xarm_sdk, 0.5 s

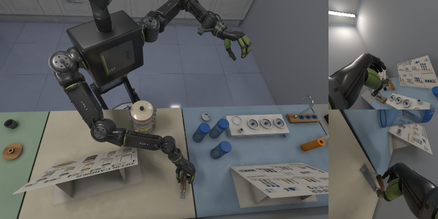R 704 -45 897, 52 -49 -70, 67 74 -2, 23, tips 15 20 124, 15 73 125, 6 43 75, -10 40 66, -21 39 60. L 448 433 1246, 79 -8 -61, -61 -11 -78, 29, tips 15 -24 124, 21 -69 125, 4 -68 125, -12 -70 122, -28 -71 109. Base. Camera 669 -221 1764, -34 34 -87, 62 78 7
right.set_servo_cartesian([703.8, -44.9, 896.6, -178.0, 45.3, 139.5])
right.set_gripper_position(204)
right.move_thumb(14.9, 20.2, 124.2)
right.move_index(15.3, 73.2, 125.5)
right.move_middle(6.4, 43.3, 74.5)
right.move_ring(-9.8, 39.9, 66.2)
right.move_little(-21.0, 39.2, 59.7)
left.set_servo_cartesian([448.0, 433.5, 1246.3, -127.7, -7.9, -89.6])
left.set_gripper_position(259)
left.move_thumb(14.9, -24.5, 124.2)
left.move_index(21.1, -69.1, 125.3)
left.move_middle(3.8, -68.3, 124.8)
left.move_ring(-12.2, -69.7, 121.6)
left.move_little(-27.7, -71.4, 109.4)
base.move(0.0, 0.0, 0.0)

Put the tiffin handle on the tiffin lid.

right.set_servo_cartesian([703.6, -44.8, 896.7, -178.0, 45.3, 139.5])
right.set_gripper_position(122)
right.move_thumb(15.0, 26.9, 124.3)
right.move_index(15.4, 66.0, 125.6)
right.move_middle(6.3, 43.9, 74.4)
right.move_ring(-10.6, 40.0, 66.2)
right.move_little(-21.5, 39.3, 59.8)
left.set_servo_cartesian([448.0, 433.6, 1246.3, -127.7, -7.9, -89.6])
left.set_gripper_position(256)
left.move_thumb(14.8, -25.1, 124.2)
left.move_middle(3.8, -68.4, 124.7)
left.move_ring(-12.7, -69.9, 121.1)
left.move_little(-27.6, -71.1, 109.3)
